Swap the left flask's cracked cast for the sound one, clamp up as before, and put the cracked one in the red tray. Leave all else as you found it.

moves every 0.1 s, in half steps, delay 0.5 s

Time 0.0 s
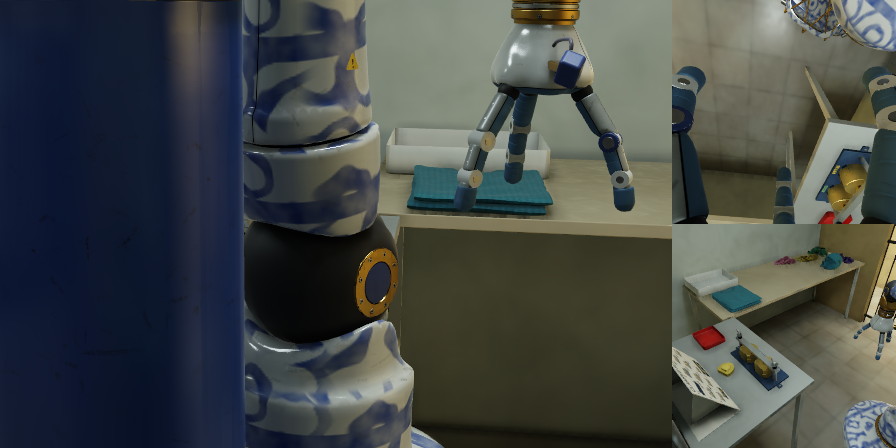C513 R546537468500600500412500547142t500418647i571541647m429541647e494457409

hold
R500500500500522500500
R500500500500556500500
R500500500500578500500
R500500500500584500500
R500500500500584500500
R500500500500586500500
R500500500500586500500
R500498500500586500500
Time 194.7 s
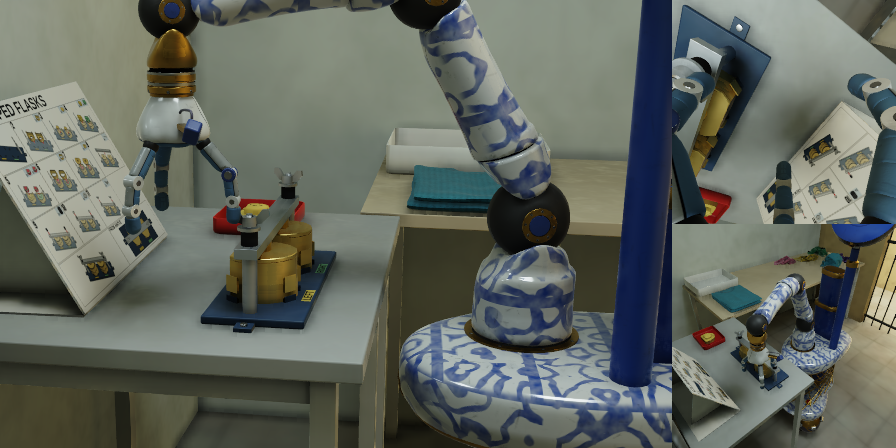C513 R450562549500600500401500511126t500427646i560535647m439535647e529493567

R517500459t500495499
R499500454t500494499
R479500458
R461500472t500498499
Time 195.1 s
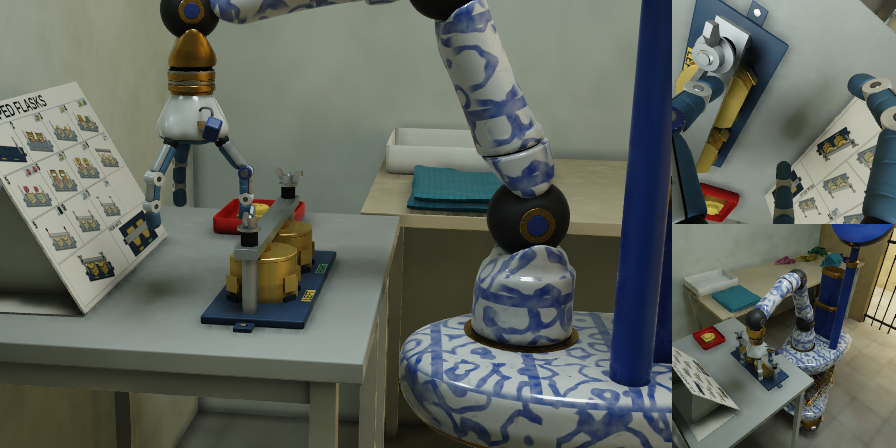C513 R458562554500600500401500512121t500434647i560535647m439535647e538489569

R455500488
R471502498t500503501
Rt500504501
Rt500505501
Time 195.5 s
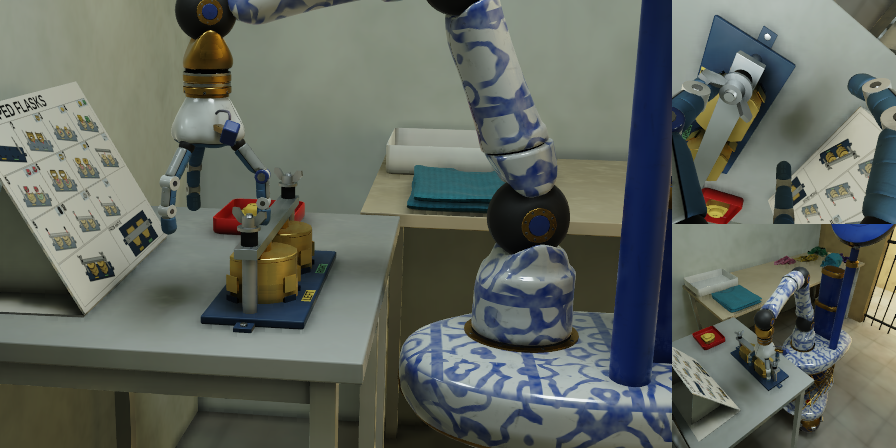C513 R461562548500600500401500511125t500430647i560535647m439535647e538489568

Rt500506501
hold
Rt500506502
hold
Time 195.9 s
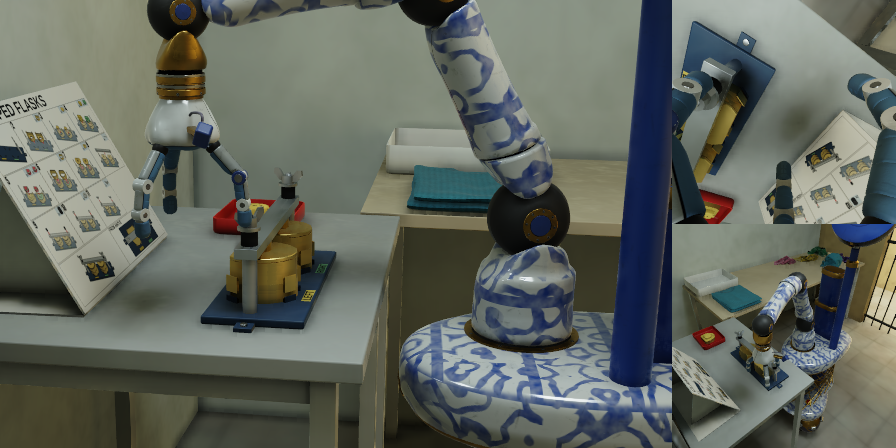C513 R453563544500600500401500511128t500425645i560535647m439535647e531492566

hold
R496498502
R492498505t500503500
R490500505
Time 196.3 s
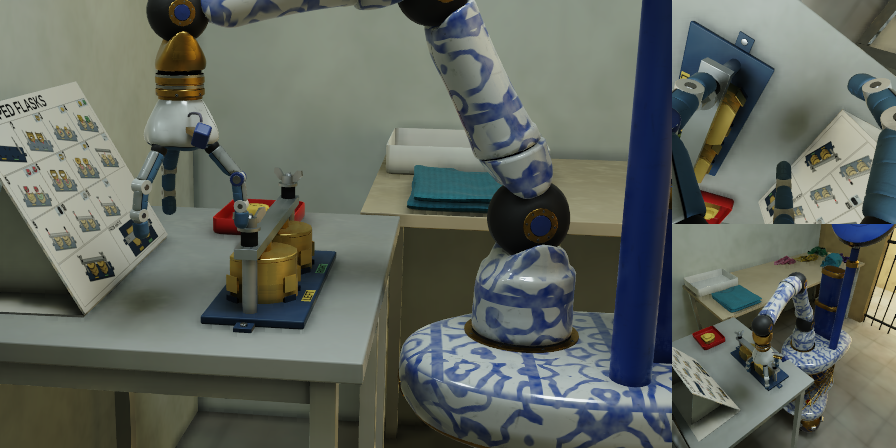C513 R453563544500600500401500511126t500428646i560535647m439535647e531492566

R490500508
R492500509
R491500511
R491500511t500502500
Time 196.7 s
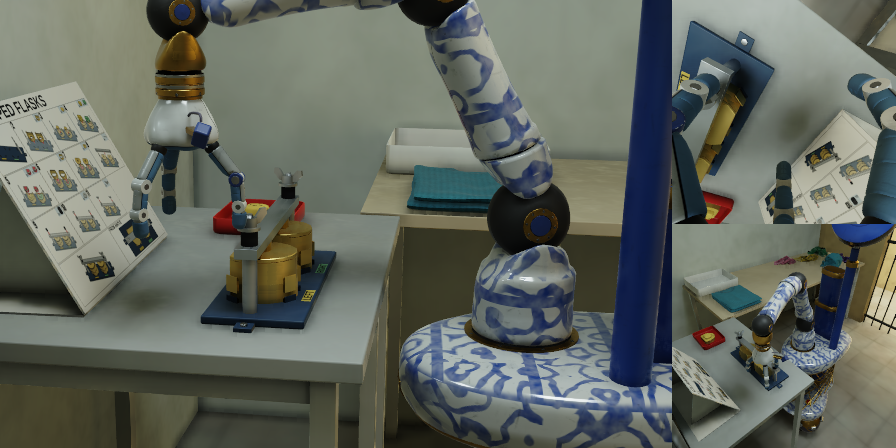C513 R453562544500600500401500511124t500430647i560535647m439535647e531493566

R494500513
R497500512
R497500512
R498500515
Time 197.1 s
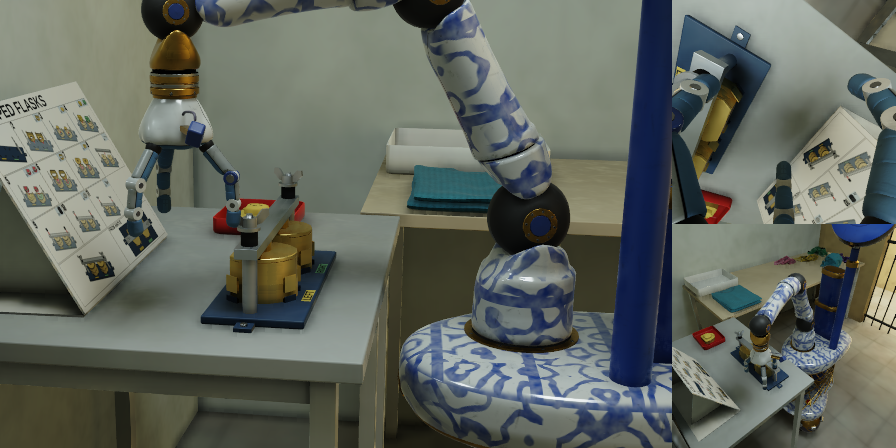C513 R451562545500600500401500511124t500430647i560535647m439535647e529493566

R499498516t500502501
R499498516
R501500517
R504500517
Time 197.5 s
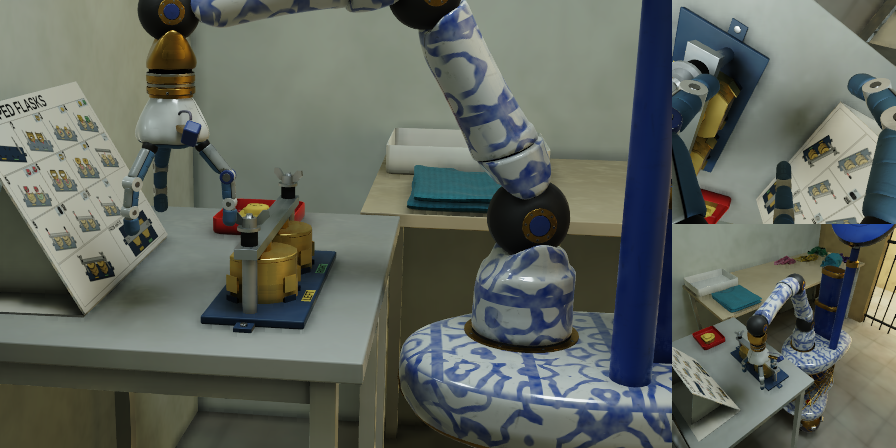C513 R450562547500600500401500512124t500430646i560535647m439535647e528494567

R505500518
R501500503500500500500
R497500501500496500500
R496500500500494500500
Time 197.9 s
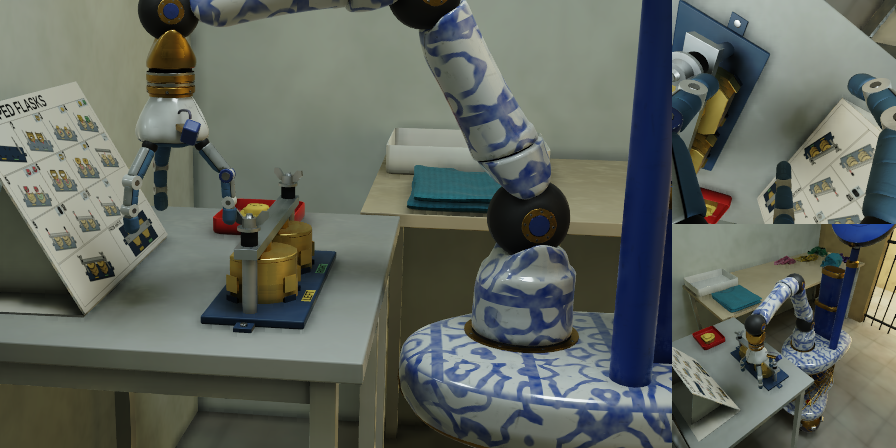C513 R450562549500600500401500512125t500429647i560535647m439535647e528494568

hold
Rt500499500
hold
Rt500497499i501501499
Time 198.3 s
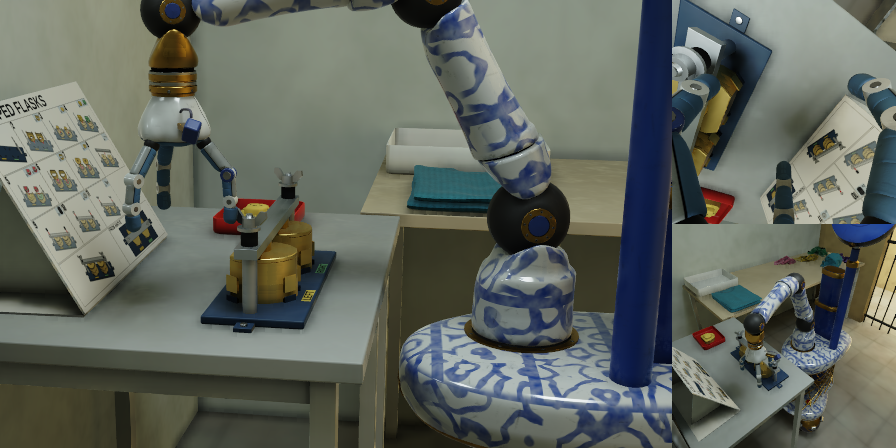C513 R450562551500600499401500514124t500430647i560535647m439535647e529493568

R500484500500498500500t500491499i506504500m495503500
R502462501t500484498i510506500m490506500
R513438501t500484498
R531422503t500486497
R553426503t500497499
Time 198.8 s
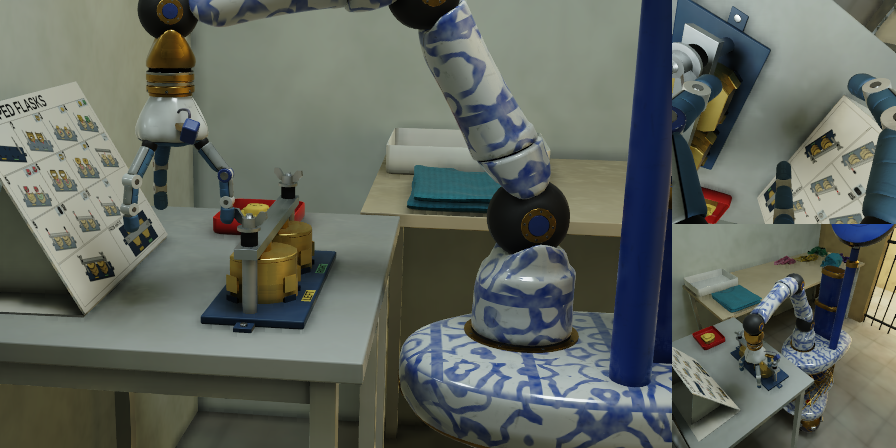C513 R449562551500600500401500512123t500432647i560535647m439535647e528494568

R573444501t500502501
R587456501
R593460500t500502501
R593462500
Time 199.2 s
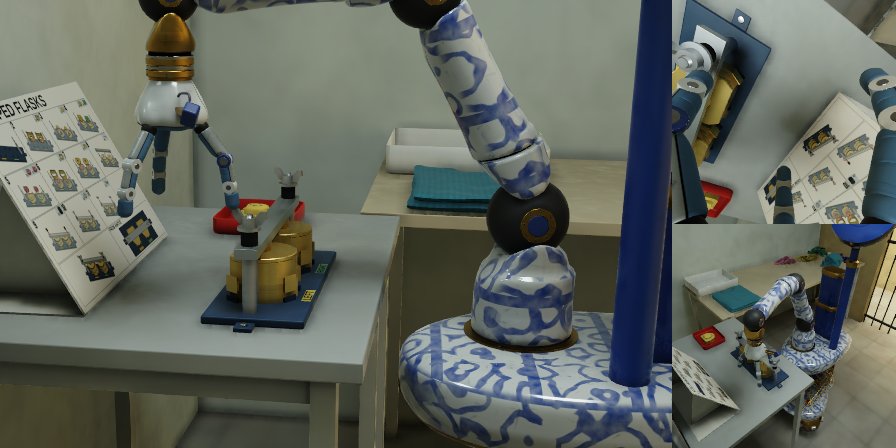C513 R450555551500600500401500512142t500419647i570541647m429541647e530493568

R593462500
R590464501
R590464501
R578470500
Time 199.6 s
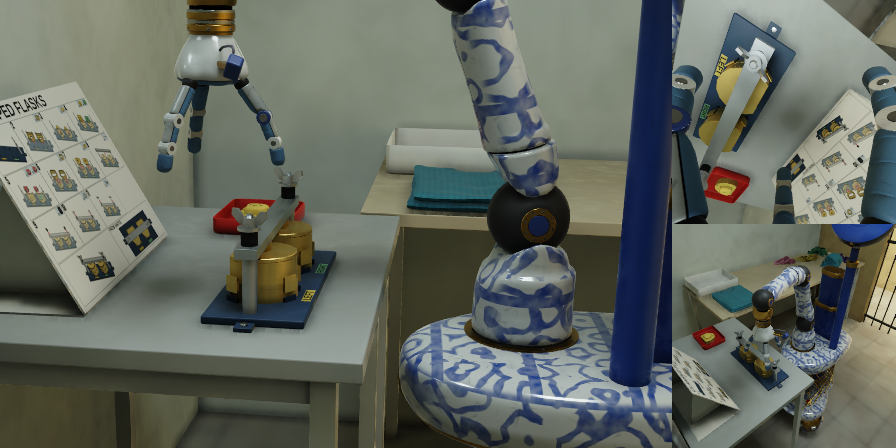C513 R464543551499600500401499511142t500417646i571541647m428541647e543487569

R560480498
R536490499
hold
hold
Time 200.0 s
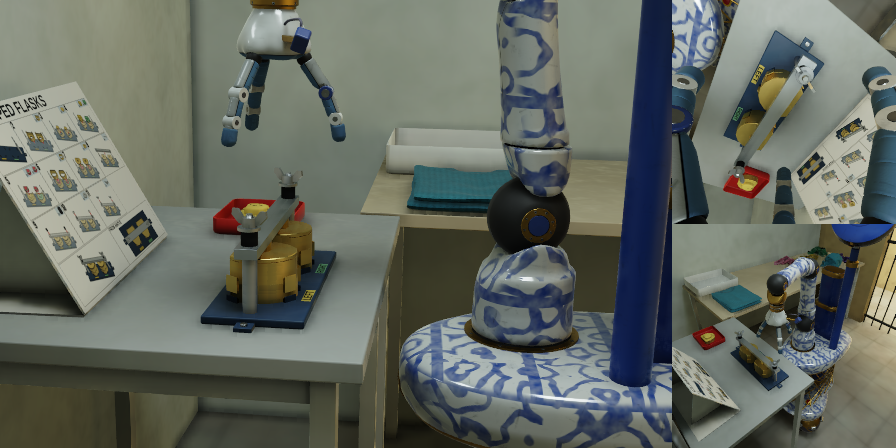C513 R484535552499600500401499511142t500418647i571541647m428541647e562484570

R500500500
hold
hold
hold
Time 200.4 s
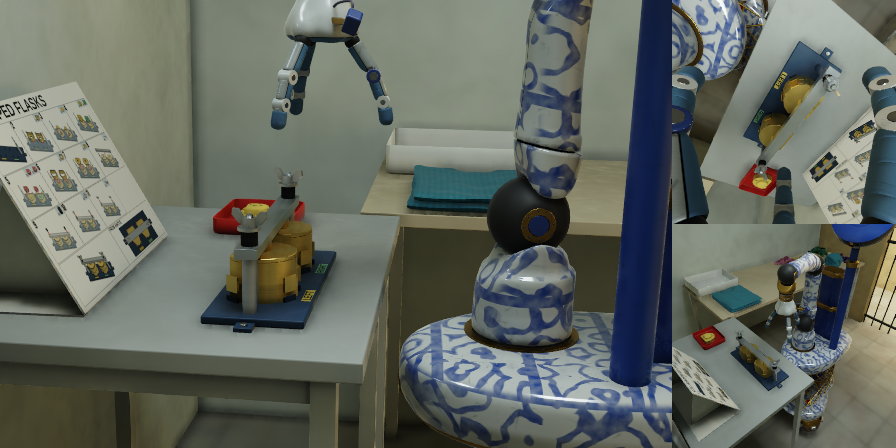C513 R497530552499600500401499511142t500418647i571541647m428541647e574484571

hold
hold
hold
hold
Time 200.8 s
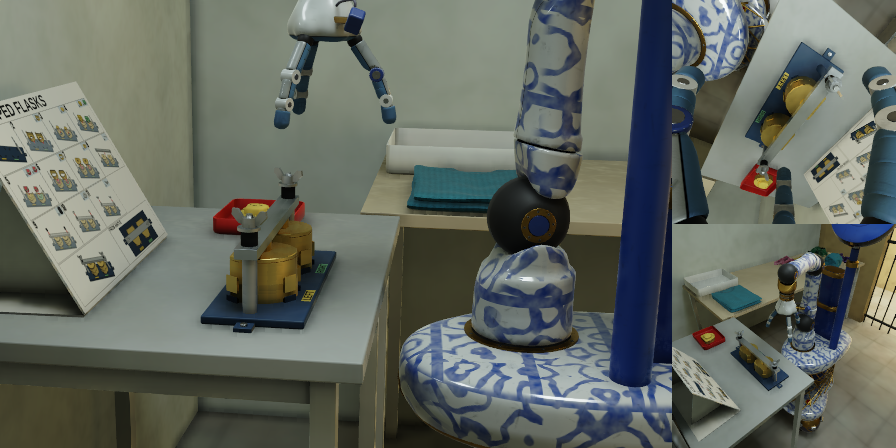C513 R497530552500600500401500511142t500418647i571541647m428541647e574484571

hold
hold
hold
hold
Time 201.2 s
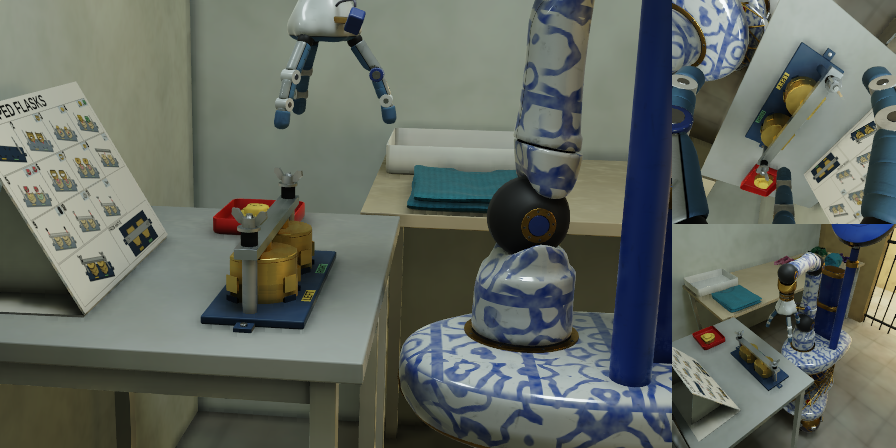C513 R497530552500600500401500511142t500418647i571541647m428541647e574484571

hold
hold
hold
hold
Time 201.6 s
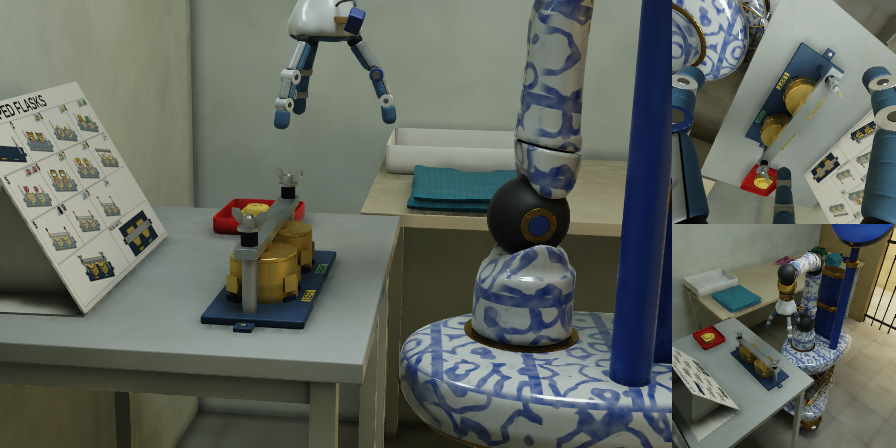C513 R497530552500600500401500511142t500418647i571541647m428541647e574484571

done
